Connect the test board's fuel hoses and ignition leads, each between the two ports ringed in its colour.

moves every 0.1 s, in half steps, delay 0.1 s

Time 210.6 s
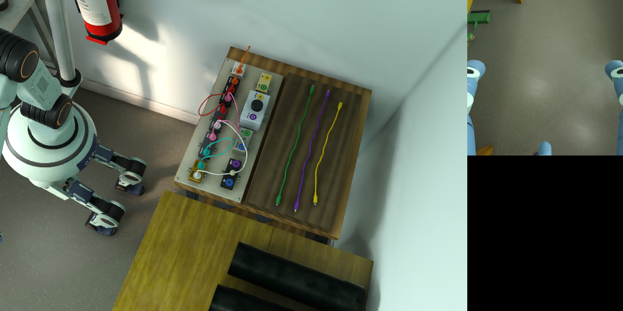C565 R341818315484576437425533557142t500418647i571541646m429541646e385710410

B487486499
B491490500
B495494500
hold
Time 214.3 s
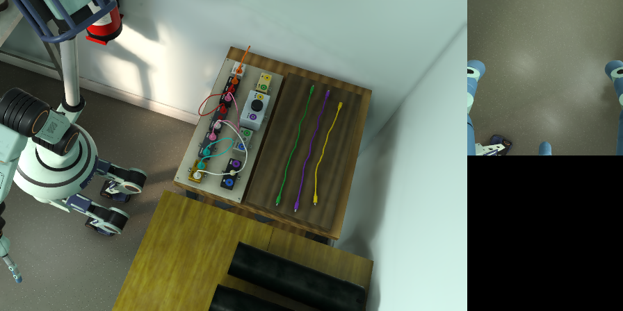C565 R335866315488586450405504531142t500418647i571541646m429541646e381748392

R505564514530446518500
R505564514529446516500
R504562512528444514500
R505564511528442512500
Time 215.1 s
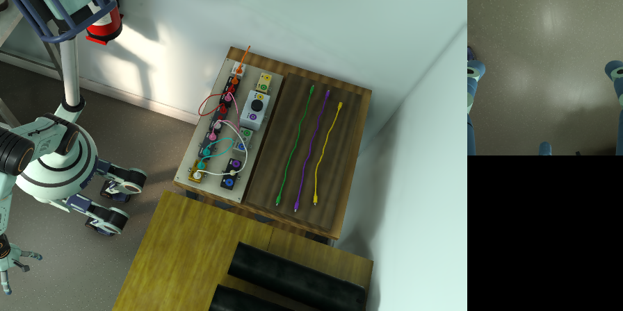C565 R337894321496599484417488445142t500418647i571541646m429541646e372760369

R504546509519456499500
R502534506513468498500
R501522504509480498500
R501512502504488499500
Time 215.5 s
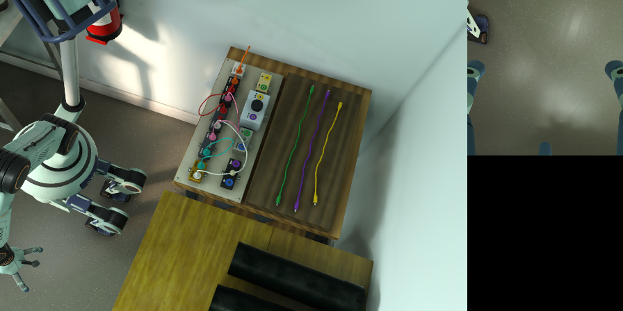C565 R338904324500600498440498420142t500418647i571541646m429541646e369768360

R501506502
R501502502500498500500
hold
hold
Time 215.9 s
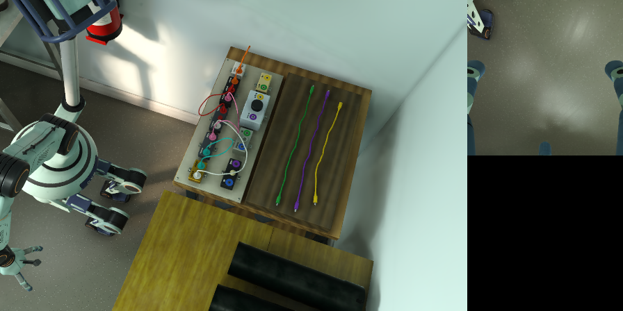C565 R338906324500600500445500416142t500418647i571541646m429541646e369769359

Rt500492496i506503497m500500499
Rt500487493i510505495
Rt500487493i510505495m501499500
Rt500487491i509506494m503499500
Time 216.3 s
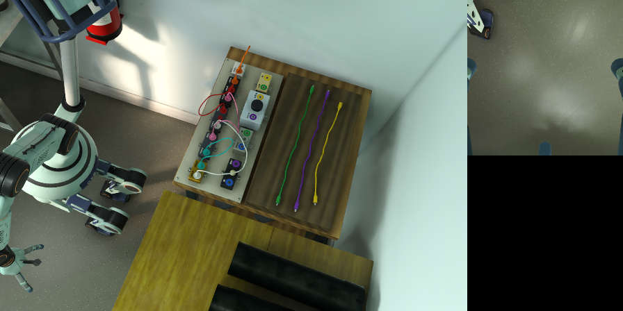C565 R338906324500600500445500416142t500408642i578545643m430540646e369769359

Rt500488491i509506494m503498501
Rt500488490i509505493m503498500
Rt500490492i507504494m503498501
Rt500494494i505503495m503498500
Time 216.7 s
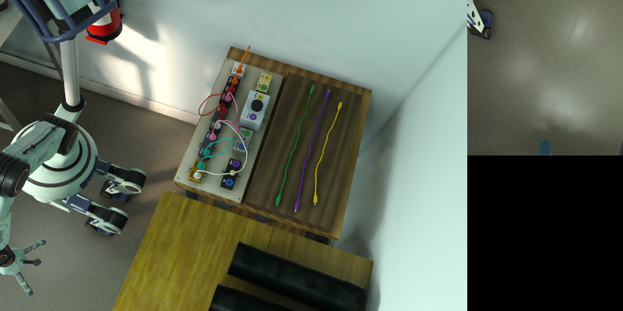C565 R338906324500600500445500416142t500393630i588551636m433538646e369769359

Ri506504494m503498500
Ri506504494m503498500
Ri505503495m504498500
Rm504498500
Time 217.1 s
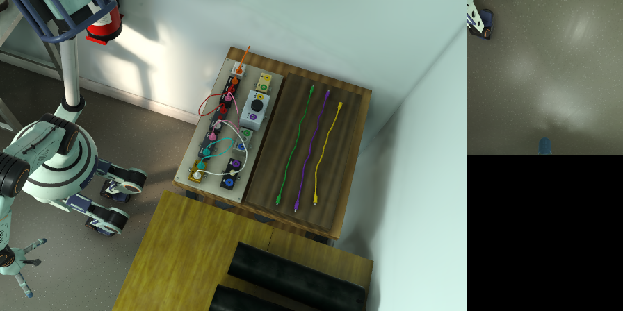C565 R338906324500600500445500416142t500389626i595556629m437536647e369769359

Rm504498500
Ri501500499
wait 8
B496500500
B484498501
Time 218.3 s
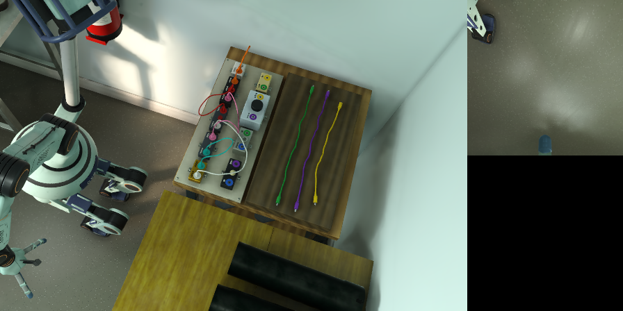C565 R338906324500600500445500416142t500389626i598556627m441534647e369769359

B469495501
B456493501
B450492501
B453493502
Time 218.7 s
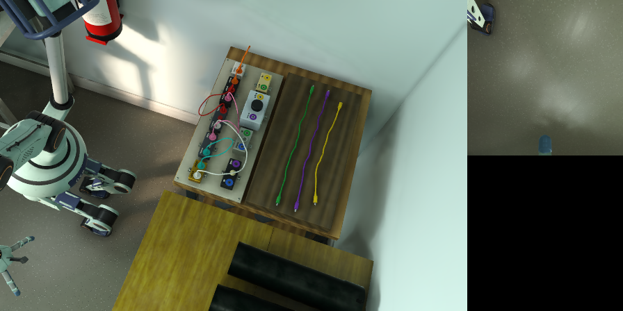C565 R324906327500600500446500416142t500389626i598556627m441534647e357769361

B463494502
B478496501
hold
hold
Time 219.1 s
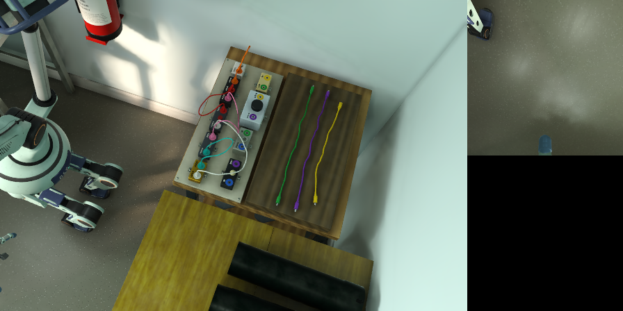C565 R310906329500600500446500416142t500389626i598556627m441534647e341769364

hold
hold
hold
R521508495501486502500
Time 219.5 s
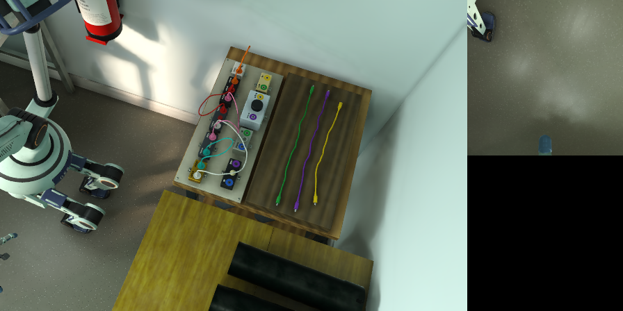C565 R311906329500600500446500416142t500389626i598556627m441534647e341769364

R546518489504472502500
R573530484507456502500
R594538483508444504500
R604544486508438504500
